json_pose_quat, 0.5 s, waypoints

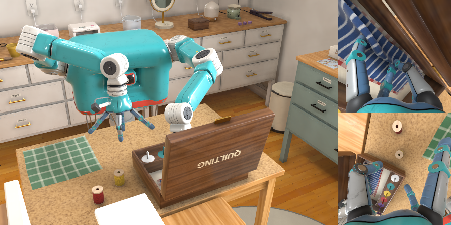R 550 -96 188, 21 -1 -98, -95 25 -20, 70, tips 0 -42 123, 97 0 108, 0 42 123, -96 0 109. L 658 97 42, 37 6 -93, 91 16 38, 0, tips 0 6 126, 75 0 122, 0 -5 127, -75 0 122. Base. Camera 1474 -245 794, -82 27 -50, 32 95 0
{"right": {"position": [0.550, -0.096, 0.188], "rotation": [0.079, -0.608, 0.787, -0.067], "gripper": 0.070, "thumb": [0.000, -0.042, 0.123], "index": [0.097, 0.000, 0.108], "middle": [0.000, 0.042, 0.123], "ring": [-0.096, 0.000, 0.109]}, "left": {"position": [0.658, 0.097, 0.042], "rotation": [0.124, 0.631, 0.752, 0.147], "gripper": 0.000, "thumb": [0.000, 0.006, 0.126], "index": [0.075, 0.000, 0.122], "middle": [0.000, -0.005, 0.127], "ring": [-0.075, 0.000, 0.122]}, "base": [0.000, 0.000, 0.000]}

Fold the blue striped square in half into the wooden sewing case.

{"right": {"position": [0.550, -0.095, 0.189], "rotation": [0.078, -0.607, 0.788, -0.069]}, "left": {"gripper": 0.030, "thumb": [0.000, 0.022, 0.123], "index": [0.092, 0.000, 0.111], "middle": [0.000, -0.023, 0.124], "ring": [-0.095, 0.000, 0.110]}, "base": [-0.001, 0.000, -0.001]}
